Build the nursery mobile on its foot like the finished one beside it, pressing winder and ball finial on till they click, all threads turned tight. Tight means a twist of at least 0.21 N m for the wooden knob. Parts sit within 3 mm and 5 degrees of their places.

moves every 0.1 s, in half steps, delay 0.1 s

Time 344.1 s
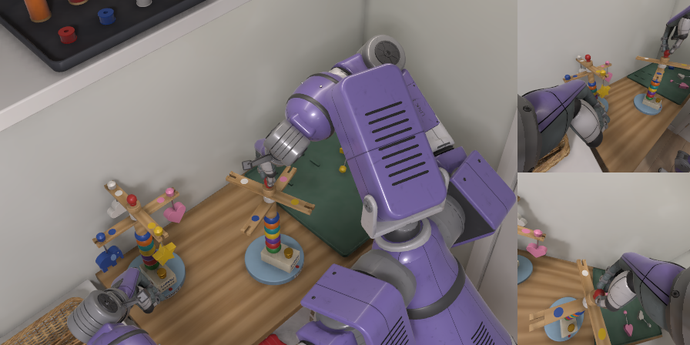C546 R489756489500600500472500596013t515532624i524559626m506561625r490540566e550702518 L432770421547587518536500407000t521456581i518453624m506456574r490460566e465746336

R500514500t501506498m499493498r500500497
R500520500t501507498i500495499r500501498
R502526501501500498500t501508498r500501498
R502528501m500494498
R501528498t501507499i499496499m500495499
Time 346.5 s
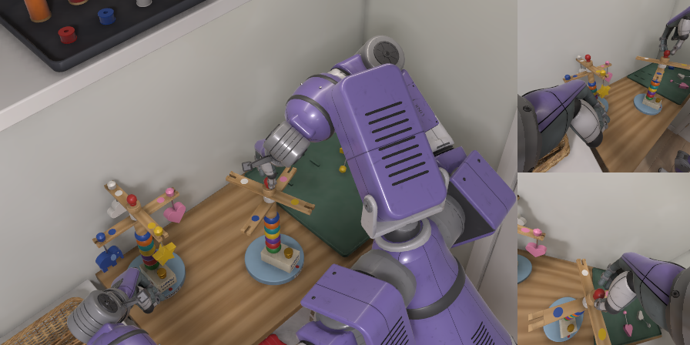C546 R489757490500600500472500596028t515525624i523569625m506569626r490540563e549703518 L432770421547587518536500407000t521456581i518453624m506456574r490460566e465746336

Rr500500502
R500502500
R500504500
R500506500
R500506500
R500508500
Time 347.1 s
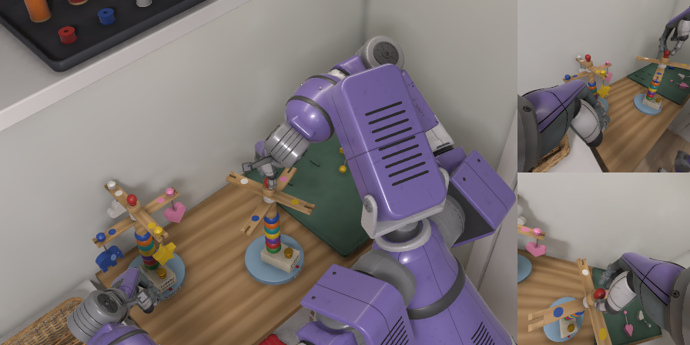C546 R489758490500600500472500596028t515525624i523569625m506569625r490540566e549703518 L432770421547587518536500407000t521456581i518453624m506456574r490460566e465746336

R500506500
hold
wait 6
Rt500504500i500496500m500496500
hold
Ri500496500m500496500
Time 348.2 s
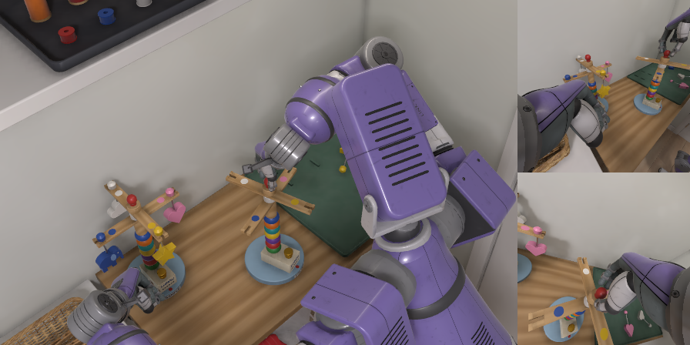C546 R489759490500600500472500596028t515526624i523569625m506569625r490540566e549704519 L432770421547587518536500407000t521456581i518453624m506456574r490460566e465746336

Rt500503500i500496500m500496500
Rt500503500i500496500m500496500
Rt500499500i500496500m500496500
Rt500502500i500499500m500499500
Rt501509498i499497499m500497499r500500498
Rt502516495i499494498m500495497r500500497
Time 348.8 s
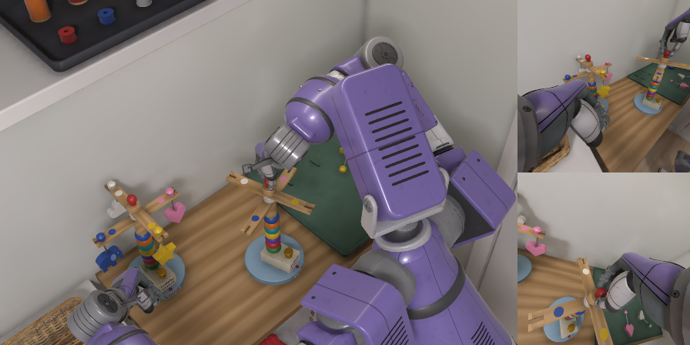C546 R489759490500600500472500596018t515528624i524562626m506562626r490540566e549704519 L432770421547587518536500407000t521456581i518453624m506456574r490460566e465746336

Rt502517495i499493498m500493497
R500498500t502517495i499491498m499492497r500500497
R500496500i499491497r500500497
R498496499
Rr500501497
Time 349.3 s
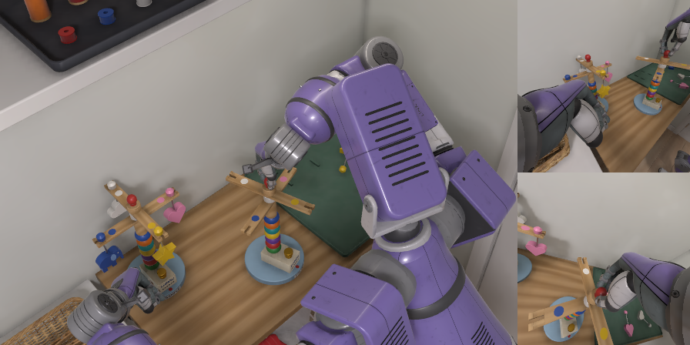C546 R490759489500600500472500596015t515531624i524562626m506561625r490540562e549704518 L432770421547587518536500407000t521456581i518453624m506456574r490460566e465746336

R500496500
hold
Rr500501498
Rt501508498i499496499m500496499r500500499
Rt501500500i500500501m500499500r500500501
Rt500499500i500501500m500501500
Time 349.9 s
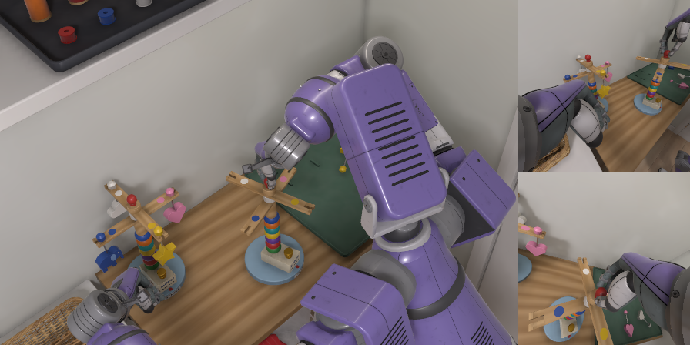C546 R489758490500600500472500596015t515531624i524561625m505561625r490542557e549704518 L432770421547587518536500407000t521456581i518453624m506456574r490460566e465746336

Rt500499500i500501500m500502500
Rt500498499i500502499m500502499
Rt500498500i500503500m500503500
Rt500494500i500507500m500507500r500499503
Rr500499505
Ri499505500m501504500r500499505
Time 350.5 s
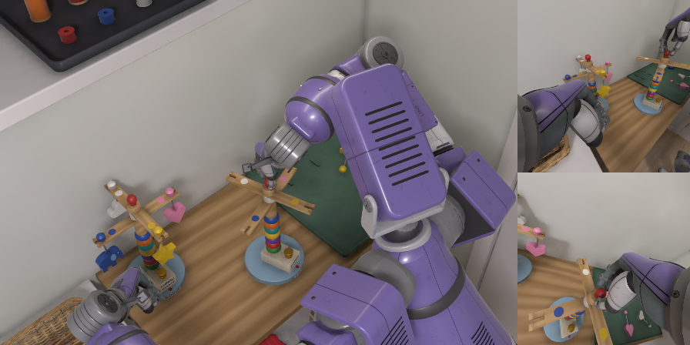C546 R489758489500600500472500596024t515527624i524566625m505566625r490541560e549703518 L432770421547587518536500407000t521456581i518453624m506456574r490460566e465746336

Rr500500504
Rm501501500r500500502
hold
R501492503
R503476503
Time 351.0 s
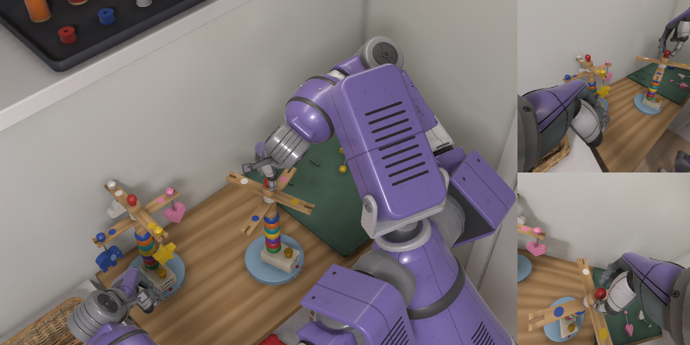C546 R489758489500600500472500596033t515523624i524571626m507571625r490540565e549703518 L432770421547587518536500407000t521456581i518453624m506456574r490460566e465746336

R506466505500502500500r500500501
R506466505
R505472504
R503480503e512486497
R502490501
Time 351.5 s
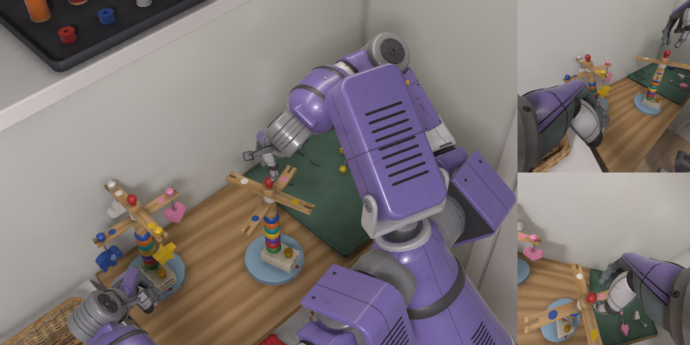C546 R491750491500600500473500596033t515523624i524571626m507571625r490540566e552701518 L432770421547587518536500407000t521456581i518453624m506456574r490460566e465746336

R500496500
hold
R500500500499500502500
hold
hold
Rt500499500i500502500m500499499
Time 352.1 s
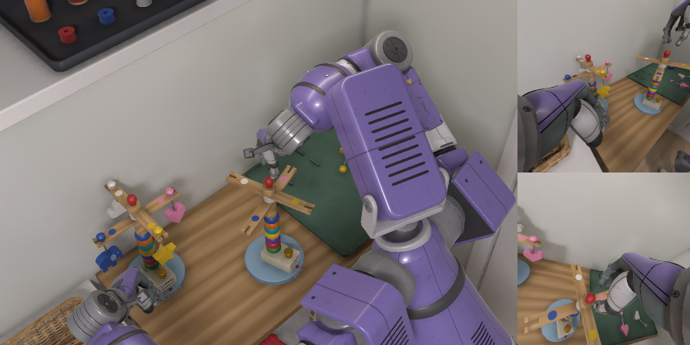C546 R491750491499600500473500596033t515523624i524571626m507571626r490540566e553700518 L432770421547587518536500407000t521456581i518453624m506456574r490460566e465746336

Rt500492502i499510502m499491494
Rt500480502i496523502m498481479
Rt500471500i495529499m499475461
Rt500474497i494523496m501483462
Ri495512496
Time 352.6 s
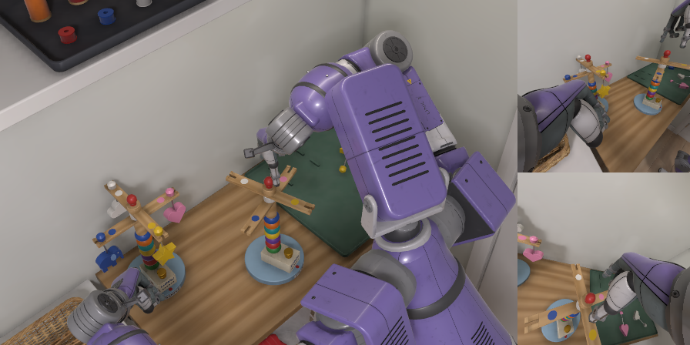C546 R491750491499600500473500596058t515498626i519598626m505546594r490540566e553700518 L432770421547587518536500407000t521456581i518453624m506456574r490460566e465746336

Rm501498491
Rm500500494
hold
hold
Rm500500499
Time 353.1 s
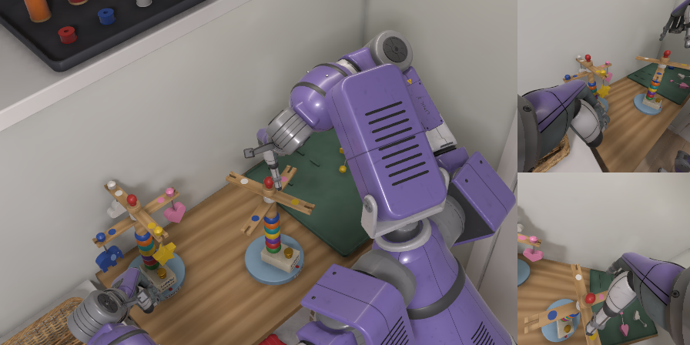C546 R491750491499600500473500596071t515488623i515606624m506543576r490540566e553700518 L432770421547587518536500407000t521456581i518453624m506456574r490460566e465746336

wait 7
R518494519t501501500i500495501
R538490537499502502500t501506502i500487502
R560484557499506506500t500511501i499483501
R574482570499506506500t500515501i500486501
R578482575498506505500i500488500
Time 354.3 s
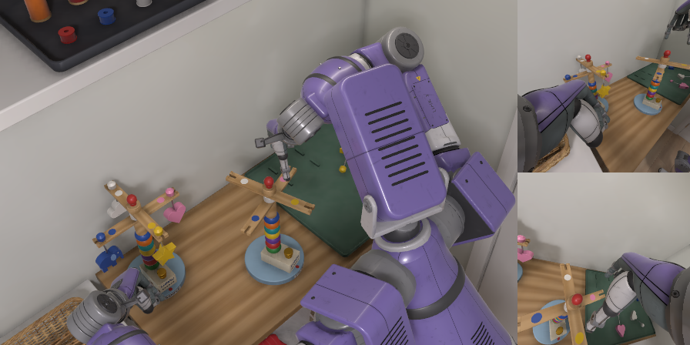C546 R496748496498600500474500597063t515491624i515596625m506543575r490540566e562701523 L432770421547587518536500407000t521456581i518453624m506456574r490460566e465746336

R578482575498506505500t500510500i500488500e611528536
R578480575499506506500t500511500i500489500e610532528
R580482575499506506500t500511500i500489500e609540520
R579488577499506506500t500510500i500495500e607550515
R578498576498506505500t500509500i500496500e601560510
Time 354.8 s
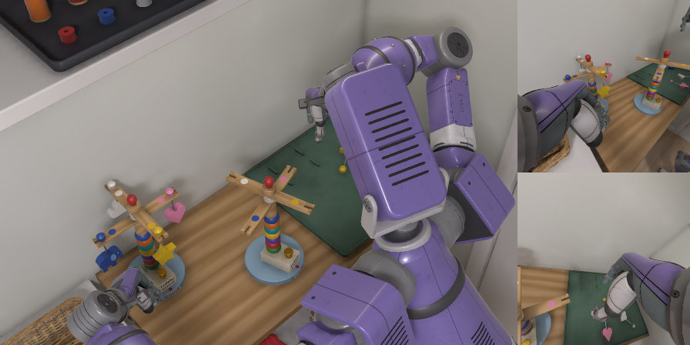C546 R519743517491600499480500598031t515513625i515575626m506543575r490540566e591710532 L432770421547587518536500407000t521456581i518453624m506456574r490460566e465746336

R577512574499506506500t500499500i500497500e598566502
R575526573499506506500t501504499i501491498m500500498r500500498
R570544569500506504500t500504500i500499500m500501500r500500499
R564560564500506504500t500507499i500496499m500500499
R555574558500506504500t499501500i499504501m500500501r500500501
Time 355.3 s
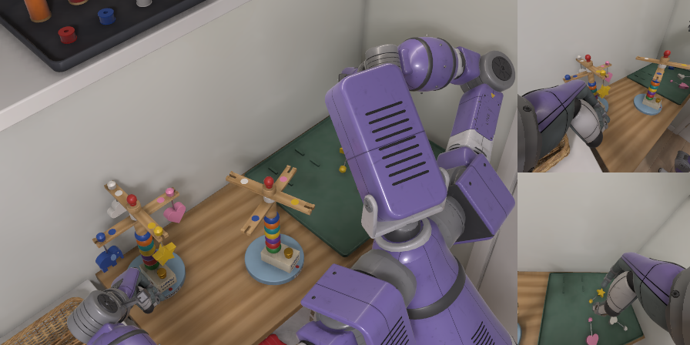C546 R539747537485599498485500599020t516520624i516567625m506543573r490540565e617728532 L432770421547587518536500407000t521456581i518453624m506456574r490460566e465746336

R551584552500506504500t500501500
R545590546500506504500
R543590541500504504500
R544590539500504504500
R549590537499504506500
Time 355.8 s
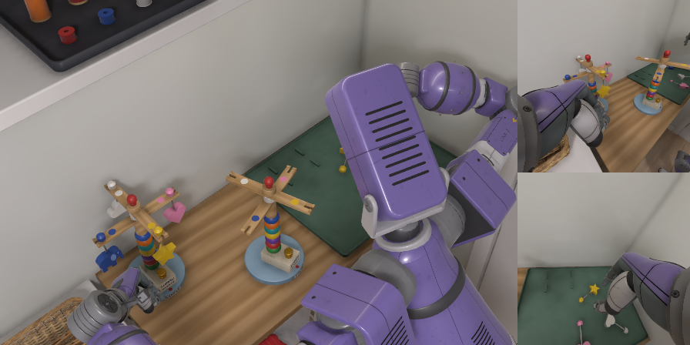C546 R551767549481598498490500599019t515523624i515571626m506543574r490540566e636747522 L432770421547587518536500407000t521456581i518453624m506456574r490460566e465746336

R554588535499506506500
R560584531499506506500e553540432
R569582527499506506500e549540425
R575578523501506507500e545538419
R581576519499506506500e541532418
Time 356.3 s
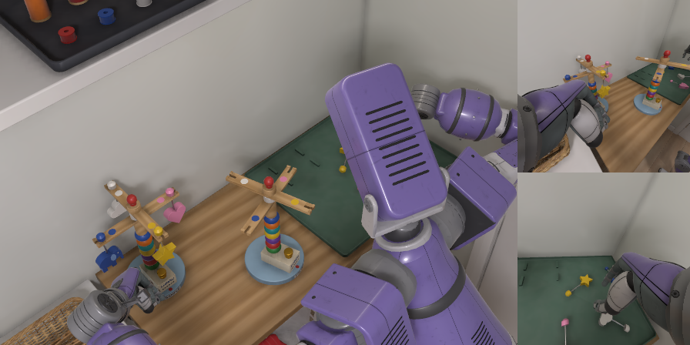C546 R567792559475597498494500600019t515523624i515571626m506543574r490540566e649758505 L432770421547587518536500407000t521456581i518453624m506456574r490460566e465745336

R585568516499506506500e533524421
R586562512500506504500e528522423
R590560510501506507500
R584554507501506507500
R572544506500506504500
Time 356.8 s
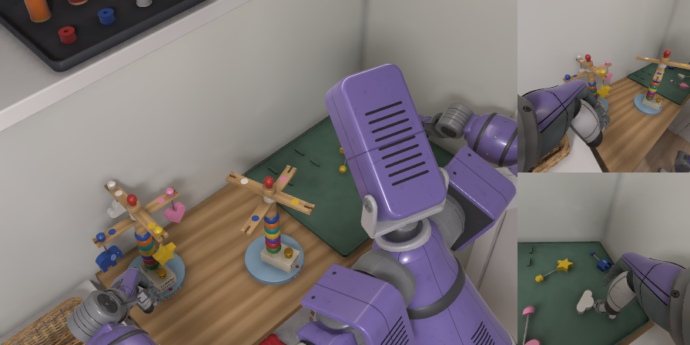C546 R589810563469595500499500600019t515523624i515571626m506543574r490540566e658765484 L432770421547587518536500407000t521456581i518453624m506456574r490460566e465746336

R557536504500504504500e510490467
R544530504e510476483
R530520502499502502500e506480492
R517510501e502490495
R508504501500502500500e502498496
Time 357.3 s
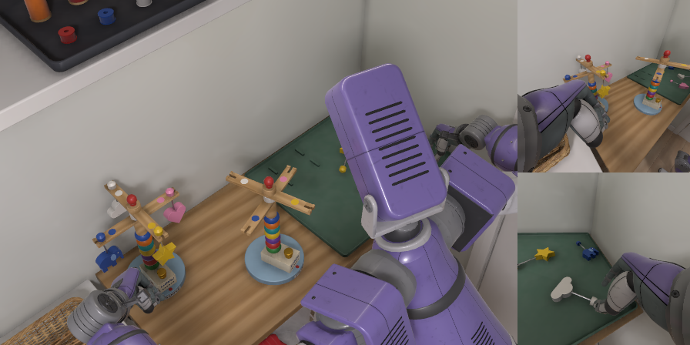C546 R603819564466594501502500600019t515523624i515571626m506543574r490540566e660762477 L432770421547587518536500407000t521456581i518453624m506456574r490460566e465745336

R502502501
hold
R500500500
hold
hold
R487520501
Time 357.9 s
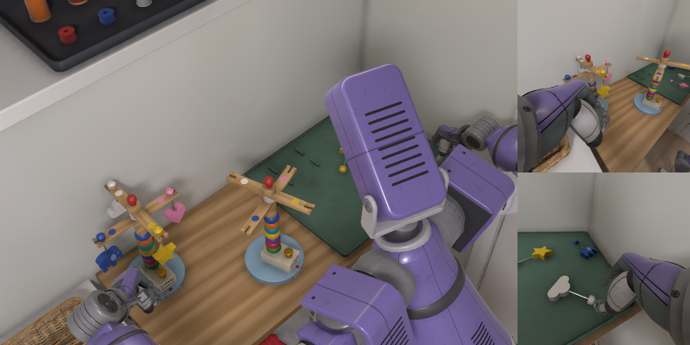C546 R604820564466594501503500600019t515523624i515571626m506543574r490540566e660761476 L432770421547587518536500407000t521456581i518453624m506456574r490460566e465746336

R475542502
R475552502500498500500
R486548502e489530510
R494534499e493524501
R498522499
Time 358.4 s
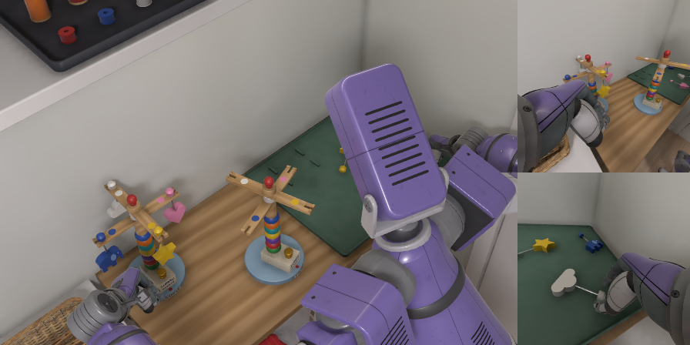C546 R600830564466594501502500600019t515523624i515571626m506543574r490540566e658766479 L432770421547587518536500407000t521456581i518453624m506456574r490460566e465746336

R501512498
hold
Rt500499500
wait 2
Rt500505500i500494500
R500498500
Ri500494500
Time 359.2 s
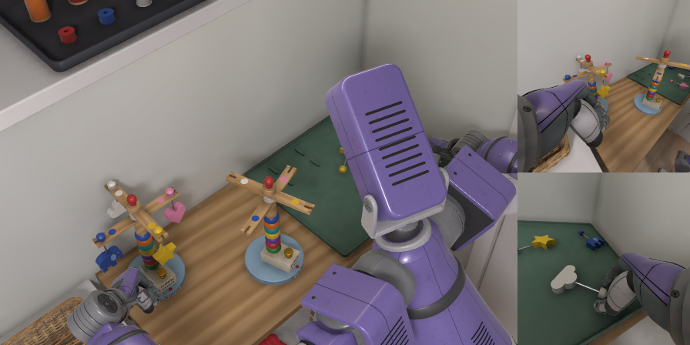C546 R600832564466594501502500600018t515523624i515570626m506543574r490540566e658768479 L432770421547587518536500407000t521456581i518453624m506456574r490460566e465746336

R499496502t500504500i501493500
R496482500501500494500t500504500i501494500e502484510
R491466500500500485500t500504500i501493500e503468523
R489458500499500478500t500499500i500497499e500468530
R487456501499500478500t500504499i500494498m500500499r500500499e498476528
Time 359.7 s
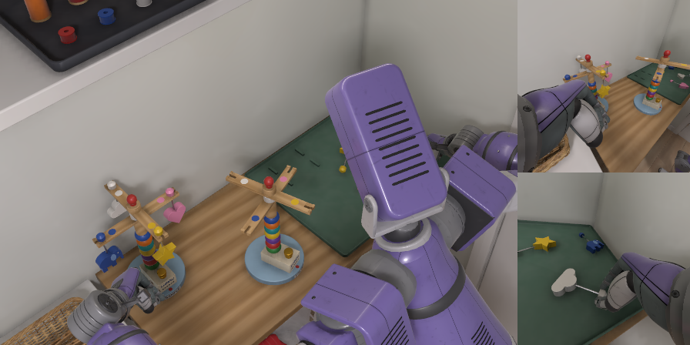C546 R599827564473596501502500600007t515530625i516561626m506543574r490540566e658765481 L432770421547587518536500407000t521456581i518453624m506456574r490460566e465746336

R485456500499500478500t500506498i500494498m500500497r500500497
R485458500499500478500i500494498
R480458500501500478500i500497499m500500497r500500497
R479458502500500480500t500498501i500502501m500500503r500500503
R479460502499500482500t500500502i500501502m500500503r500500503
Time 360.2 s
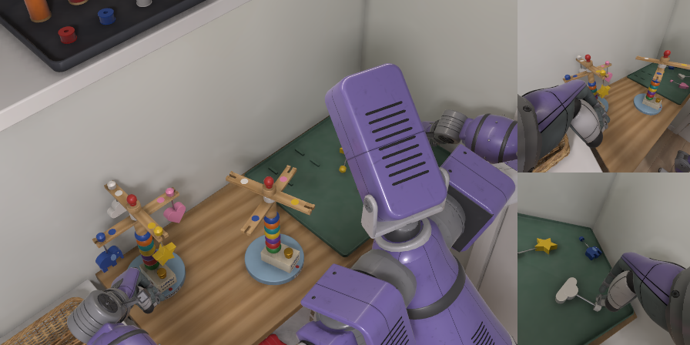C546 R595816564492600501502499600000t515535623i517554624m506543571r490540563e657759490 L432770421547587518536500407000t521456581i518453624m506456574r490460566e465746336

R478460501498500484500t500501501i500500501
R474454499499500487500t500504500i500496500e482490540
R471452500500498489500t499506500i500495500e481494538
R474460499501496494500
R486480498t500504500
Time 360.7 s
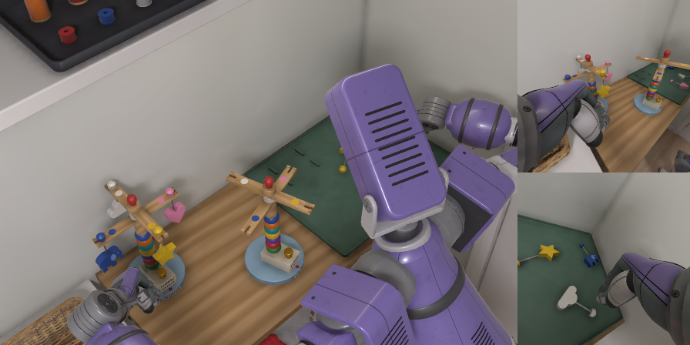C546 R590805564504600500502500600000t515537624i516553626m506543574r490540566e653755500 L432770421547587518535500407000t521456581i518453624m506456574r490460566e465746336

hold
Rt501506498i501494498m500500499r500500499
R500500500m500500498
Rt501498499i500503500m500500499
Rt500488500i499514501m500500501r500500501
Rt500484500i498521500
Ri499516500
